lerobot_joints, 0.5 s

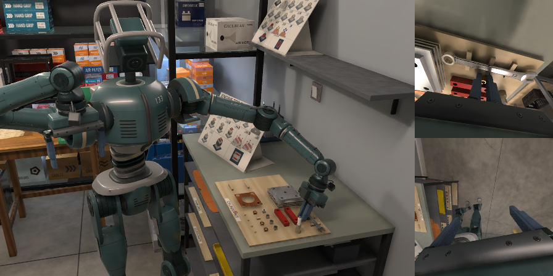R joints 137 63 -103 108 -60 110 -131, 360 -298 418, 0 0 -100, 0 -100 0, 110. L joints 72 53 -96 48 114 -76 60, 496 446 23, -9 -31 -95, 95 -32 1, 11. Torso joints 483. Base. Camera 1242 -526 842, -75 53 -40, 57 82 1
{"right_j1.pos": 137.1, "right_j2.pos": 62.5, "right_j3.pos": -103.4, "right_j4.pos": 108.1, "right_j5.pos": -60.0, "right_j6.pos": 110.3, "right_j7.pos": -131.5, "right_grip.pos": 100, "left_j1.pos": 71.6, "left_j2.pos": 53.1, "left_j3.pos": -95.6, "left_j4.pos": 48.3, "left_j5.pos": 113.6, "left_j6.pos": -75.6, "left_j7.pos": 60.1, "left_grip.pos": 10, "t1.pos": 483.1, "forward.pos": 0.0, "left.pos": 0.0, "turn_left.pos": 0.0}

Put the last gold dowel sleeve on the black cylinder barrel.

{"right_j1.pos": 137.1, "right_j2.pos": 62.5, "right_j3.pos": -103.4, "right_j4.pos": 108.1, "right_j5.pos": -60.0, "right_j6.pos": 110.3, "right_j7.pos": -131.5, "right_grip.pos": 100, "left_j1.pos": 75.4, "left_j2.pos": 56.3, "left_j3.pos": -94.7, "left_j4.pos": 53.4, "left_j5.pos": 111.9, "left_j6.pos": -78.9, "left_j7.pos": 63.5, "left_grip.pos": 8, "t1.pos": 483.1, "forward.pos": 0.0, "left.pos": 0.0, "turn_left.pos": 0.0}
